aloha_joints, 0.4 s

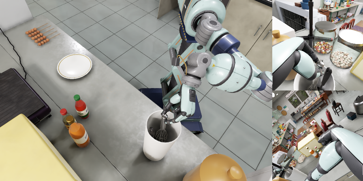R joints 102 37 -34 99 -74 83 -90, 419 -72 1556, -28 87 -41, 96 24 -13, 96, tips 15 -12 123, 21 106 124, 4 106 125, -13 107 122. L joints 95 119 -69 127 56 -93 116, 304 652 1250, 57 13 -81, 24 -97 1, 7, tips 15 -31 124, 15 -60 125, 7 -45 63, -10 -42 56. Torso joints 492. Camera 438 934 1826, -5 -57 -82, -100 3 4
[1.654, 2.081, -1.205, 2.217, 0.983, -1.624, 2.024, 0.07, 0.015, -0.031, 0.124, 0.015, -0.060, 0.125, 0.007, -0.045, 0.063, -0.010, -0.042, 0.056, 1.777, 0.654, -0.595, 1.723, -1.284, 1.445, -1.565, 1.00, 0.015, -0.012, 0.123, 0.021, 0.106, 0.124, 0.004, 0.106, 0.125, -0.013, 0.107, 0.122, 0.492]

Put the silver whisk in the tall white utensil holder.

[1.568, 1.995, -1.398, 2.193, 0.858, -1.627, 2.207, 0.00, 0.017, -0.061, 0.112, 0.022, -0.031, 0.111, 0.007, -0.045, 0.063, -0.010, -0.043, 0.056, 1.774, 0.657, -0.593, 1.729, -1.283, 1.443, -1.563, 1.00, 0.015, -0.012, 0.123, 0.021, 0.106, 0.124, 0.004, 0.106, 0.125, -0.013, 0.107, 0.122, 0.493]
